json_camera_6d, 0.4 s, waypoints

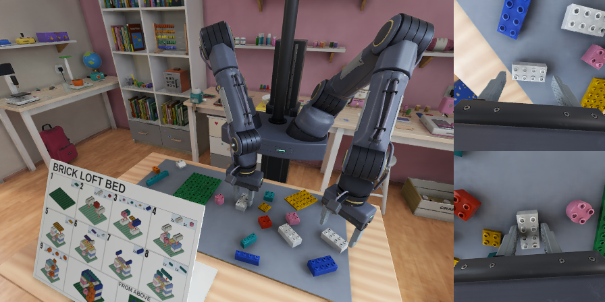R 56 166 754, 0 86 51, -89 -23 39, 38. L 303 218 609, 0 86 52, -54 -43 72, 77. Base. Camera 557, 0 -86 -51
{"right": {"position": [0.056, 0.166, 0.754], "rotation": [-0.450, 0.459, -0.766, -0.893, -0.228, 0.388], "gripper": 0.038}, "left": {"position": [0.303, 0.218, 0.609], "rotation": [-0.842, 0.281, -0.461, -0.540, -0.434, 0.721], "gripper": 0.077}, "base": [0.000, 0.000, 0.000]}

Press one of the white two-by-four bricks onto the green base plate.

{"right": {"position": [0.056, 0.166, 0.755], "rotation": [-0.450, 0.458, -0.766, -0.893, -0.228, 0.389], "gripper": 0.000}, "left": {"position": [0.303, 0.218, 0.609], "rotation": [-0.842, 0.281, -0.461, -0.540, -0.434, 0.721], "gripper": 0.077}, "base": [0.000, 0.000, 0.000]}
